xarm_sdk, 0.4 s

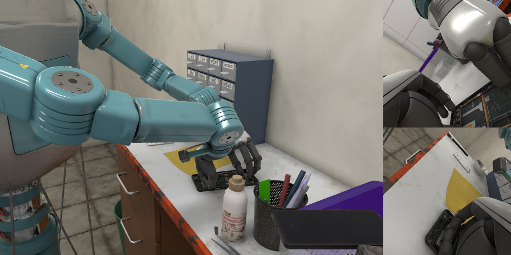R 513 90 2, 13 3 -99, -52 85 -4, 0, tips 17 39 106, 21 50 106, 6 45 63. L 593 159 25, 37 -9 -93, -72 61 -34, 22, tips 15 -28 124, 21 -65 125, 4 -65 125. Camera 655 -542 398, -27 90 -35, 96 29 1
right.set_servo_cartesian([512.9, 90.0, 2.1, -177.5, 7.2, -148.0])
right.set_gripper_position(0)
right.move_thumb(17.2, 39.2, 105.6)
right.move_index(20.5, 49.9, 105.8)
right.move_middle(6.4, 44.8, 62.8)
left.set_servo_cartesian([593.2, 159.1, 24.6, -159.7, 9.1, -126.8])
left.set_gripper_position(196)
left.move_thumb(15.0, -28.3, 124.3)
left.move_index(21.1, -65.4, 125.1)
left.move_middle(4.2, -65.5, 125.3)

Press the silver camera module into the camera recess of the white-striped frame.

right.set_servo_cartesian([512.1, 88.6, -16.3, -177.2, 7.0, -147.9])
right.move_thumb(18.2, 47.0, 101.4)
right.move_index(20.5, 44.1, 103.5)
right.move_middle(6.5, 44.4, 66.4)
left.set_servo_cartesian([593.9, 160.0, 20.5, -159.9, 9.0, -126.9])
left.set_gripper_position(230)
left.move_thumb(14.2, -24.9, 125.0)
left.move_index(21.0, -65.7, 125.1)
left.move_middle(4.2, -65.7, 125.3)
